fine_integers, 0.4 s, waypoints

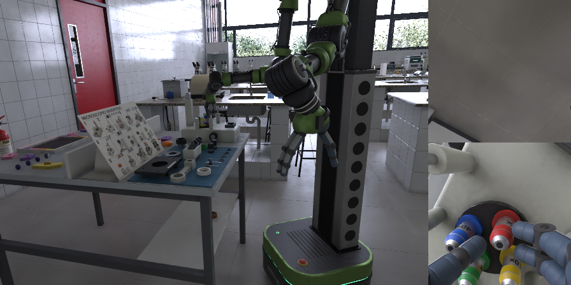R 453 -435 133, 3 -17 -99, -17 97 -17, 24, tips 0 -21 145, 12 20 147, -12 20 146. L 442 594 175, 0 0 -100, -100 0 0, 126, tips 0 75 145, 12 -74 147, -12 -74 147. Base. Camera 840 1204 438, -23 -93 -27, -97 25 -4
45261,-43522,13306,-2655,31009,-2690,2354,0,-2072,14533,1152,1971,14671,-1151,2012,14648,44234,59356,17536,22201,-22194,2,12610,0,7518,14543,1151,-7409,14653,-1152,-7409,14653,0,0,0

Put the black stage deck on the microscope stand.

45249,-43514,12467,-2698,31002,-2737,2377,0,-2015,14497,1152,1960,14677,-1151,1968,14643,44254,59320,17551,22205,-22199,-16,12610,0,7519,14542,1151,-7410,14652,-1152,-7410,14652,-1,-2,0
